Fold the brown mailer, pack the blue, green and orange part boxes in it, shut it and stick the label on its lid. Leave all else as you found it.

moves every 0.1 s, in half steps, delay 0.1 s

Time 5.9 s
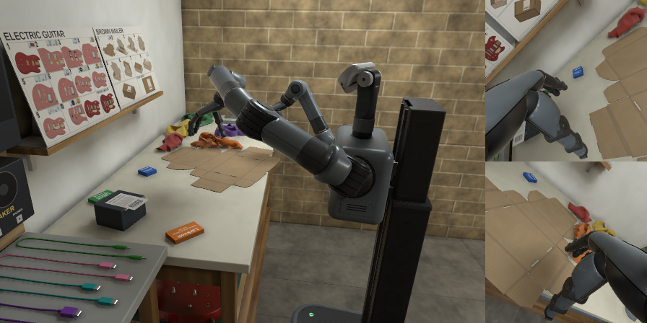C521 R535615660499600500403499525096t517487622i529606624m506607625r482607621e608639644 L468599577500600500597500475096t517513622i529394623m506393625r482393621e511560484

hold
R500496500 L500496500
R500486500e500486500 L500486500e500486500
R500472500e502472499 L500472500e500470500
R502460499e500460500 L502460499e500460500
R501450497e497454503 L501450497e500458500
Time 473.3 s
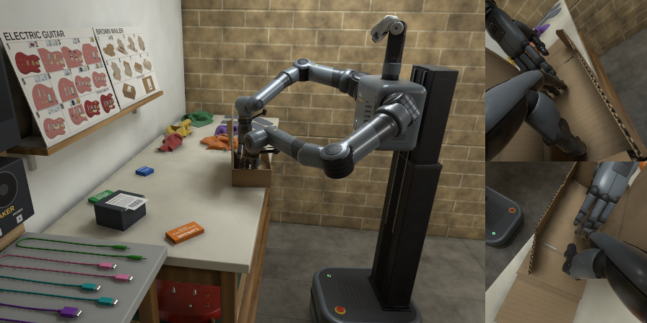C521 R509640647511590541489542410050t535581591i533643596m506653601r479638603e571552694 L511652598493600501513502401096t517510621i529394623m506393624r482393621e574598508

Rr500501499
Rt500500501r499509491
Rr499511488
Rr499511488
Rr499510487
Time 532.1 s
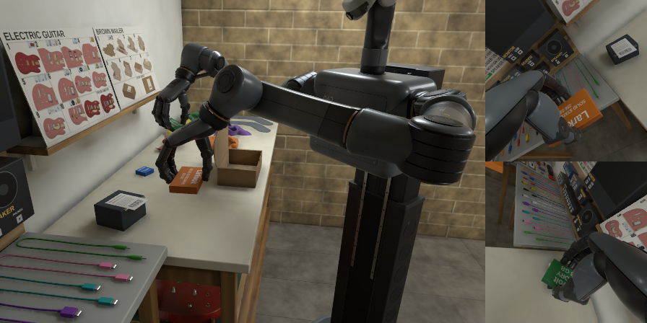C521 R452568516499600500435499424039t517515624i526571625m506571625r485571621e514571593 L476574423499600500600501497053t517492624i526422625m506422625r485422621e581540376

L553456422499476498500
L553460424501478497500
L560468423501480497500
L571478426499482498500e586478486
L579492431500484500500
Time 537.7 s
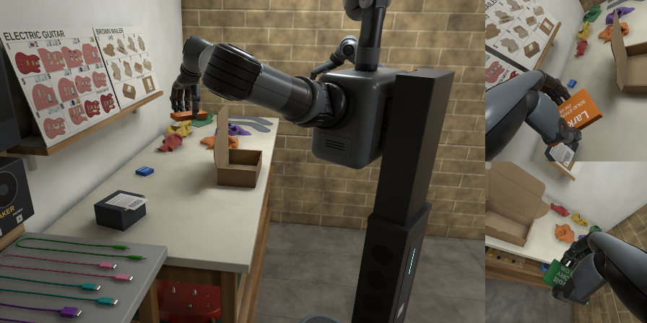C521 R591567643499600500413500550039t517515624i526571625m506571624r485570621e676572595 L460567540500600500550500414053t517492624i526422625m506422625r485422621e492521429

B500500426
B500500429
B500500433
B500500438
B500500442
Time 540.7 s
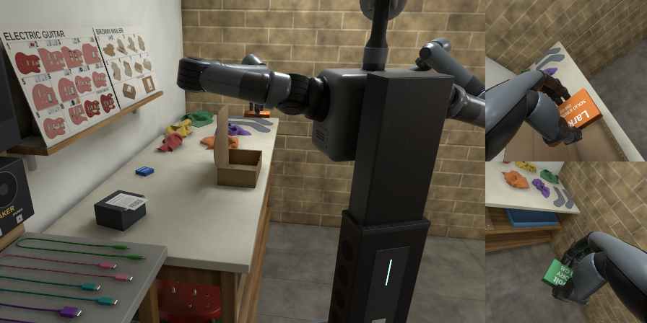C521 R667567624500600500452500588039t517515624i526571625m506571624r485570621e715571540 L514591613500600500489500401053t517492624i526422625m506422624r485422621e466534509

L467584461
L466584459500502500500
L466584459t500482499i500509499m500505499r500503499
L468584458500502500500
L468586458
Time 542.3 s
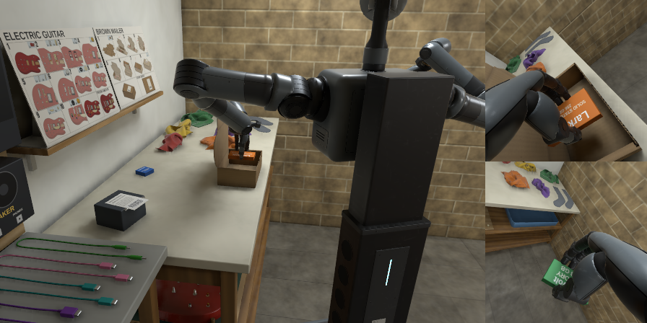C521 R667567624500600500452500588039t517515624i526571625m506571624r485570621e715571540 L501625596500600500486500401053t517492624i526422625m506422625r485422621e467536498

L492538501
L485578501
L487592500
L494588500
L500568500
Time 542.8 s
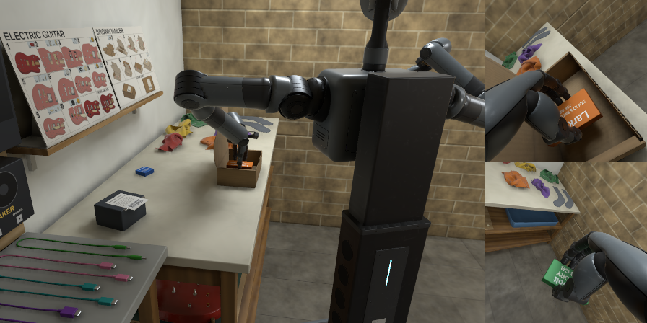C521 R667567624500600500452500588039t517515624i526571625m506571624r485570621e715571540 L499641597500600500486500401053t517492624i526422625m506422625r485422621e465550501

L502544499
L501522497
hold
hold
hold
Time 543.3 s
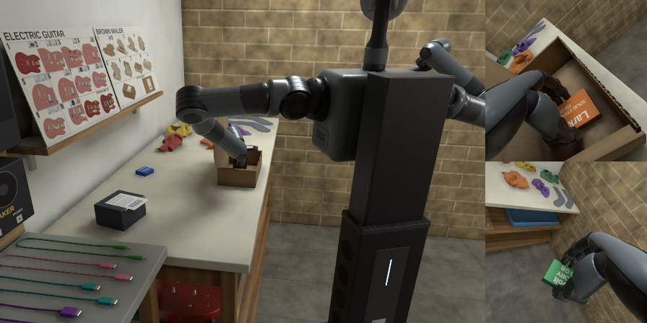C521 R667567624500600500452500588039t517515624i526571625m506571624r485570621e715571540 L499650596500600500486500401053t517492624i526422625m506422625r485422621e466555502

Lt500491500i500504500m500503500r500501500
Lt499500500i500501500m500501500r500501500
Lt500501500i500499500m500499500r500499500
Lt500501500i500498500m500498500r500498500
Lt500501500i500498500m500497500r500497500
Lt500502500i500497500m500497500r500497500
Lt500508500i501489500m500489500r499489500
Rt502517497i500492498r500498500 Li501487500m500488500r499488500
Lt500504500
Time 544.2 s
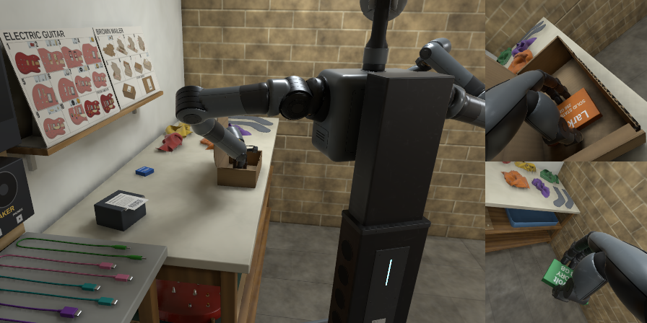C521 R667567624500600500452500588039t517515624i526571625m506571624r485570621e715571540 L499650596500600500486500401068t517498624i527414625m506414625r484414621e466555502

hold
Lt500498500i500499500
hold
hold
L500452500t500507500i501494500m500493500r499493500
L500406500
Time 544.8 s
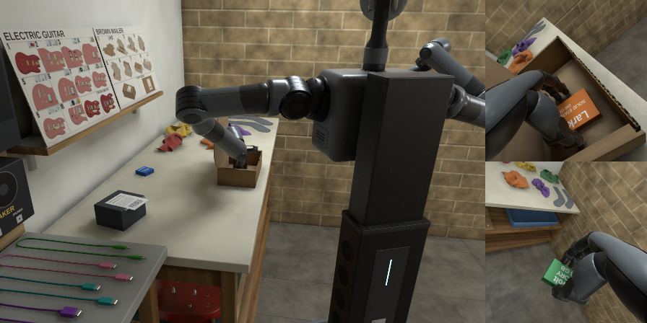C521 R667567624500600500452500588039t518516624i526571625m506571624r485570621e715571540 L499649596500600500486500401076t517500624i528407625m506407625r483407621e465552501

L504390501
L508392506500498500500
L510396522500496500500
L512400534499494498500
Rt500517497m500494498r500497499 L514402544499492498500
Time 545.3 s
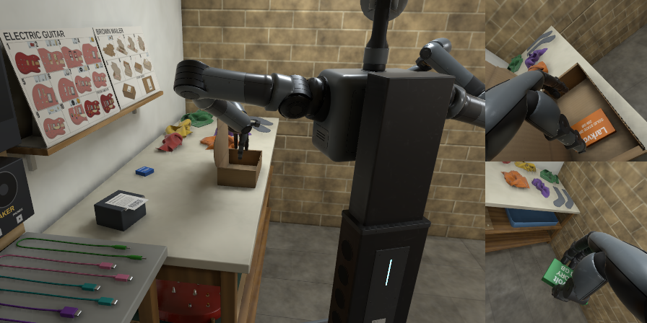C521 R667567624500600500452500588039t518516624i526571625m506571624r485570621e715571540 L501619600500600501488501401090t516507624i528401625m506400625r483400621e467534499

L515404548499492498500
L515404548500492500500
L515402548500490500500e497496533
L515402548502490499500e499496539
L512404547502492499500
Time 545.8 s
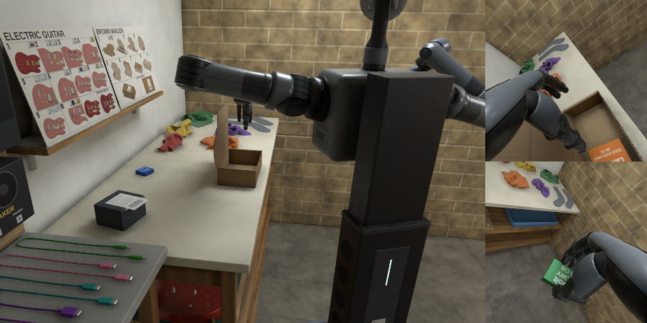C521 R667567624500600500452500588039t518516624i526571625m506571624r485570621e715571539 L505592613501600501497501400090t516507624i528401625m506400625r483400621e467532507

L504406547499488498500
L490412548501484497500
L455438540503476497500
L418468527502468495500
L398490517502464495500
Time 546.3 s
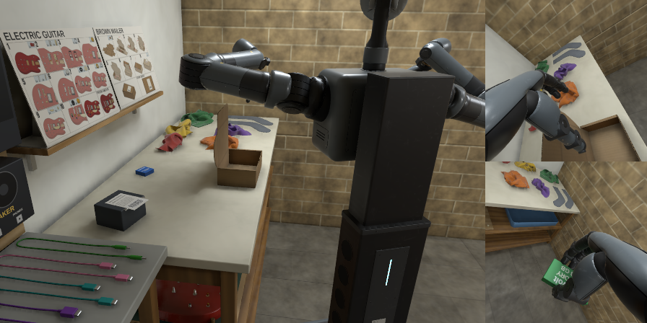C521 R667567624500600500452500588039t518516624i526571625m506571624r485570621e715571539 L500571625504600502514502401090t517507624i528401625m506400625r483400621e467533515

L392502513503464497500
L390508512503464497500
L391508511504464494500
L393508511504464494500e500500500
L391508511503464497500e500502506
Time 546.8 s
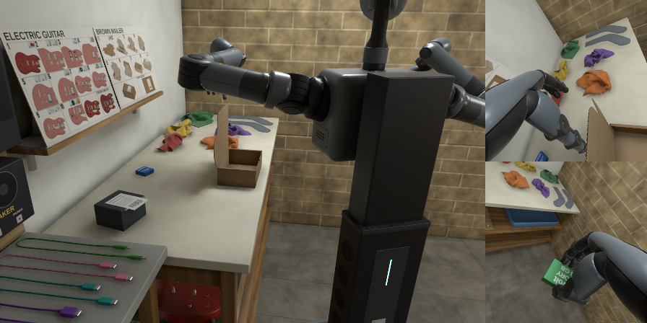C521 R667567624500600500452500588039t518516624i526571625m506571624r485570621e715571539 L470572629508599507547502412090t517507624i528401625m506400625r483400621e467534513

L391506511503464497500
L393510511503464497500
L396520506503466497500
L399532498501470497500
L412552487501478497500
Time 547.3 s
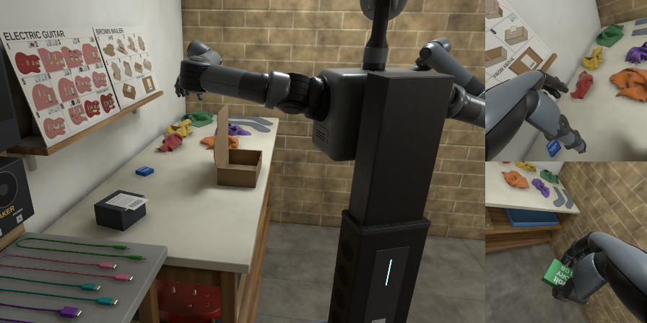C521 R667567624500600500452500588039t518516624i526571625m506571624r485570621e715571539 L440575631509599512574501432090t517507624i528401625m506400625r483400621e467538519

L425570476502484499500
L435580468503488501500
L440584464502492499500
L442584463500492500500
L442586463500492500500e498520494
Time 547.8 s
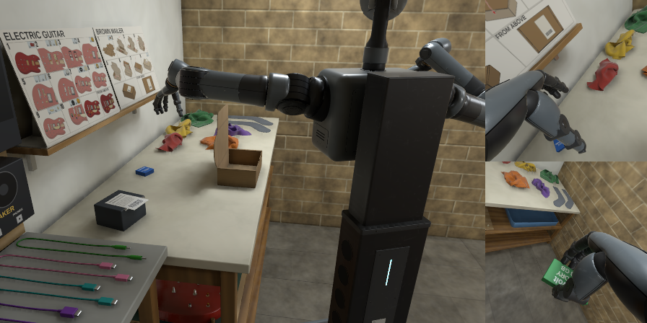C521 R667567624500600500452500588039t518516624i526571625m506571624r485570621e715571539 L420596623509599513582500442090t516507624i528401625m506400625r483400621e466543516

L443586465502492499500e499522498
Rt499517497 L443584465502492499500e501526502
L445584465500492500500
L442584463500492500500
L442586463502492499500
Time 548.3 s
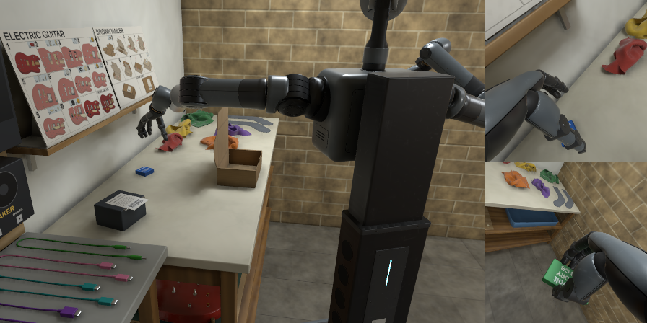C521 R667567624500600500452500588039t517516623i526571624m506571624r485570621e715571539 L405619613509599514586500449090t517507624i528401625m506400625r483400621e466552518

L445580466502494499500
L467548480500496500500
L490514495
hold
hold
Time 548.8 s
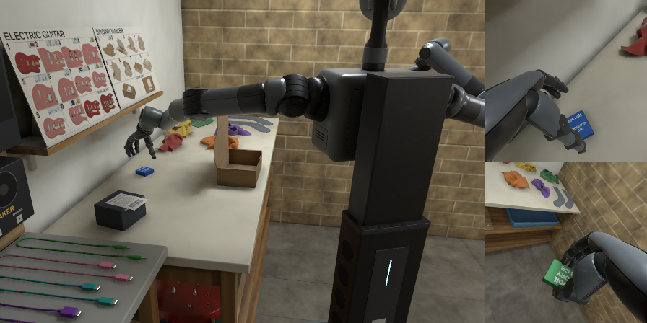C521 R667567624500600500452500588039t516516623i526571624m506571624r485570621e715571539 L395633608509598515588499452090t517507624i528401625m506400625r483400621e467559521

L503520501t500498500i500502500m500502500r500503500
L503546503t500496500i500504500m500505500r500505500
L501556504t500496500r500505500
L501552504t500496500i500503500m500505500r500505500
L503550501t500496500i500504500m500505500r500505500
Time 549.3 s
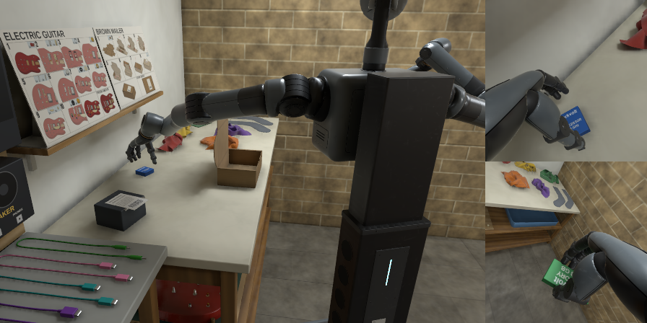C521 R667567624500600500452500588039t516516623i526571624m506571624r485570621e715571539 L396642608509598515588499452081t517503624i528405625m506405625r483405621e470565525

Rt501517497i500492499r500497499 L502548499m500505500r500505500
L500528500t500497500i500503500m500505500r500505500
L498508501t500497500i500503500m500505500r500505500
Lt500497500i500503500m500505500r500505500
Lt500497500i500504500m500505500r500505500
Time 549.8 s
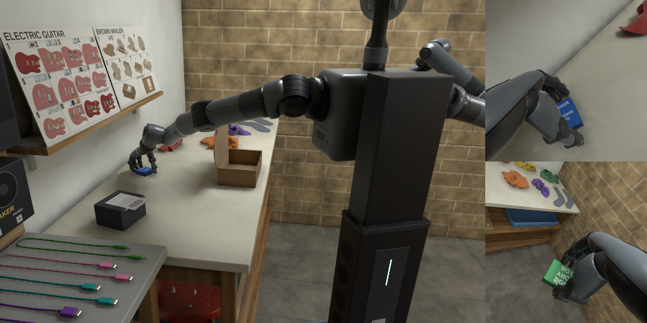C521 R667567624500600500452500588039t517516623i526571625m506571624r485570621e715571539 L396650608509598515588500452070t517497624i528410625m506412625r484413621e472570529

Lt500497500i500503500m500505500r500505500
Lt500497500i500504500m500505500r500505500
L500500500t500497500i500504500m500505500r500505500
Lt500497500i500504500m500505500r500505500
Lt500497500i500504500m500505500r500505500
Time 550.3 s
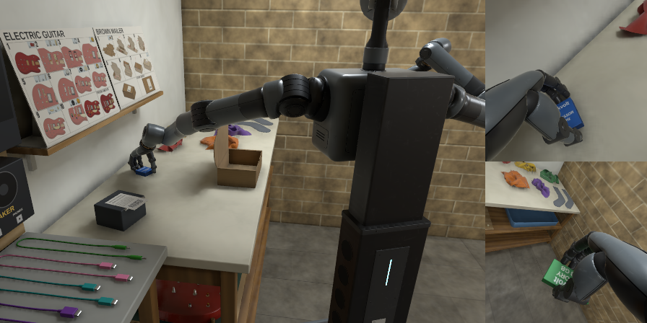C521 R667567624500600500452500588039t517516623i526571625m506571624r485570621e715571539 L396650608509598515588500452059t517493624i527415625m506420625r484420621e472570529

Lt500497500i500504500m500505500r500505500
Lt500501500i500504500m500501500r500505500
Rt502517497i500492498r499498499 Li500505500r500499500
Li500505500
L500502500i499506500r500498500
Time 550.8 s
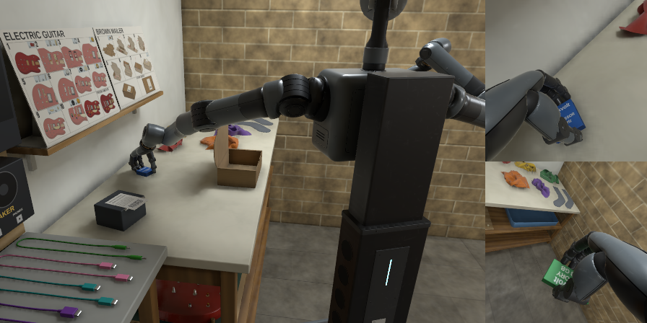C521 R667567624500600500452500588039t517516623i526571625m506571624r485571620e715571539 L396650608509598515588500452055t517494624i526422625m506423625r485424621e472570529

Li499506500
L500500500t500494500i500503499m500502499r500501500
Lt500487500i500505499m500504499
Lt501481499i500507498m500505499r500502500
Ri500492499r499499500 L500476500t501484499i499508499r500502500
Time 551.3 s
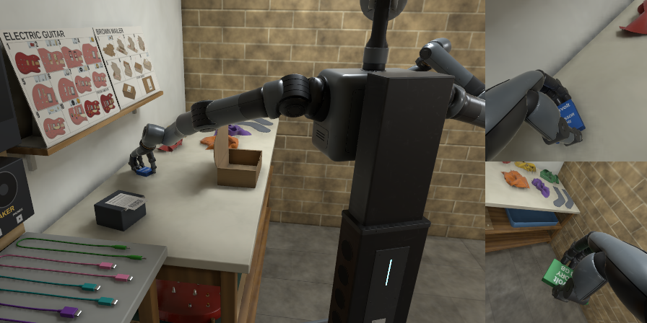C521 R667567624500600500452500588039t517516623i526571625m506571624r485570620e715571539 L396650608509598515588500452052t517492624i526424625m506424624r485423621e472570529

L500432500t501484499i499510499m500506499e476450468
L504402505501502502500r500502500
L512400517500506500500i499510498
L523408534498510501500r500503499
L531414551499512503500
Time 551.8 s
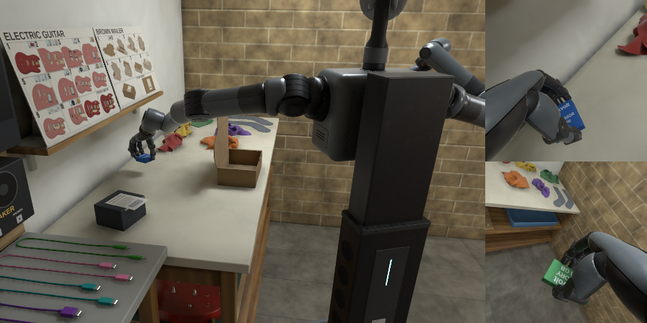C521 R667567624500600500452500588039t517516623i526572625m506571624r485571620e715571539 L398630611508599515586500450051t517492624i526425625m506424625r485424621e467556522

L535420557499514503500
L539422556498516501500
L550422546498520501500
L564426530499522503500
Re500500500 L576432515498524505500e494458470
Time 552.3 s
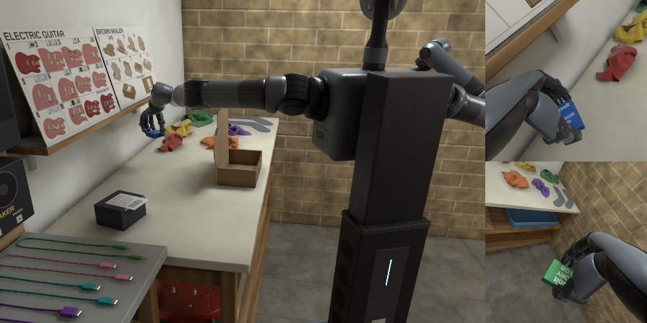C521 R667567624500600500452500588039t517516623i526572625m506571624r485571620e715571539 L410608625508599512577501436051t517492624i526425625m506425624r485425621e467549523

L584438504497526503500e493456464
L589444498499526503500t502483499r500501500e495462462
L588446496499526503500e498462465
L588446496497526503500
L590446495496528501500
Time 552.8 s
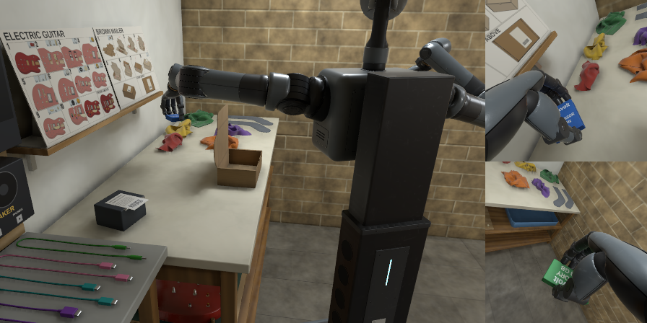C521 R667567624500600500452500588039t517516623i526572625m506571624r485571620e715571539 L433592626506599509560503420051t517492624i526425625m506425624r485425621e466538513

L590446495496528501500
L590444495497526503500
L590444497497526503500
L590446497496526501500
L588446496497526503500
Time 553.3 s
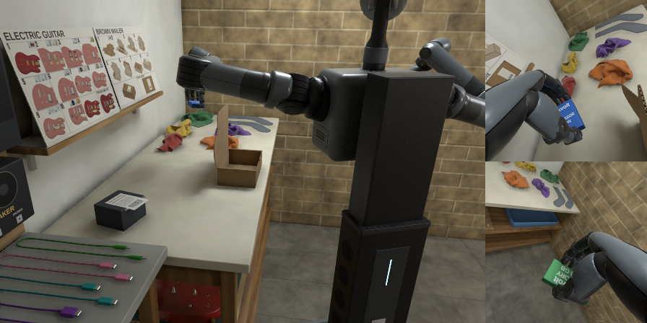C521 R667567624500600500452500588039t517516623i526572625m506571624r485571620e715571539 L458576625504600505537503407051t517492624i526425625m506425624r485425621e467532509

L588446496497528503500
L591452487497528503500
L592466473497526503500
L588482456498522501500
L582500439498520501500
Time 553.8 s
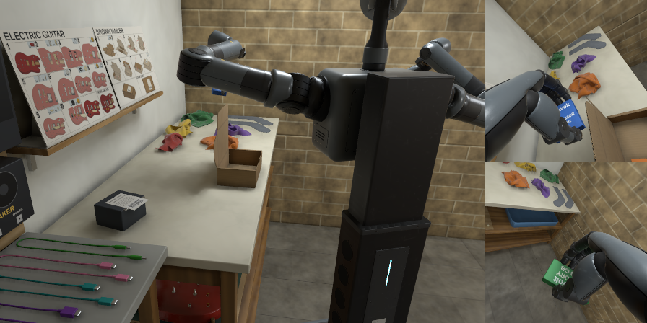C521 R667567624500600500452500588039t517516623i526572625m506571624r485571620e715571539 L483564621501600502513501401051t517492624i526425625m506425624r485425621e468527506

L577514430498518501500
L574518429498518501500
L557516446498512501500
L525510474497506499500
L505504496
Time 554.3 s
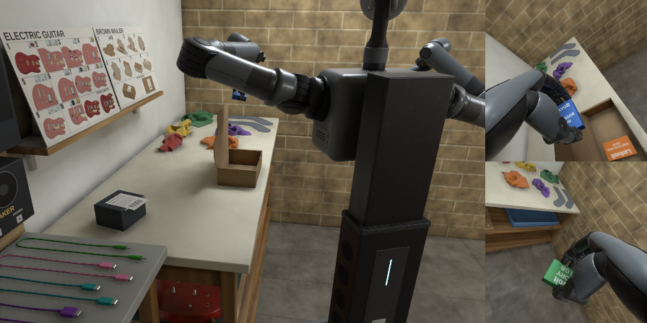C521 R667567624500600500452500588039t517516623i526572625m506571624r485571620e715571539 L501567604499600501498501400051t517492624i526425625m506425624r485425621e471521493

hold
Rt500517497i500491498r499499500
hold
hold
L501496497
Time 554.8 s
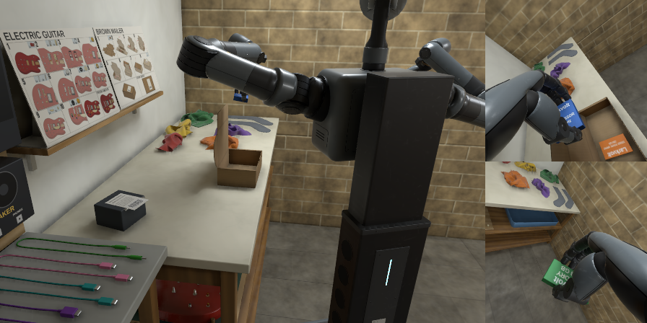C521 R667567624500600500452500588039t517516623i526571625m506571624r485571621e715571539 L501567604500600500498500400051t517492624i526425625m506425624r485425621e471521494

hold
hold
hold
L500500500 B500500501
B500500505
B500500510
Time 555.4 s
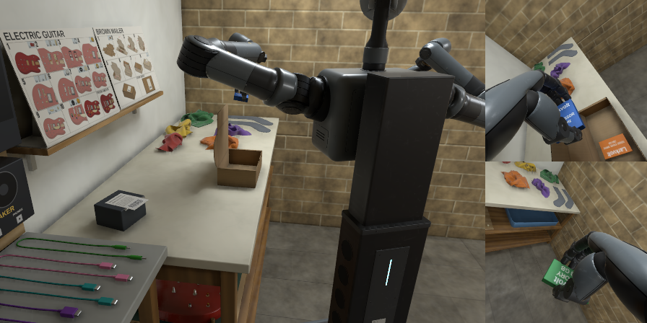C521 R667567624500600500452500588039t517516623i526571625m506571624r485571621e715571540 L501567604500600500498500400051t517492624i526425625m506425624r485425621e471521493

B500500516
B500500521
L497500499 B500500526
B500500530
R498500501 B500500534
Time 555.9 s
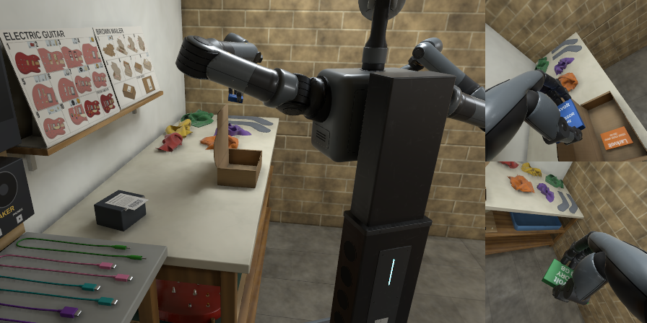C521 R657567629500600500446500584039t517516623i526571625m506571624r485571621e711571550 L494567597500600500505500400051t517492624i526425625m506425624r485425621e472521482

B500500539
L499500498 B500500543
B500500547
B500500552
R499498498t502517497i500492498r499498500 B500500556
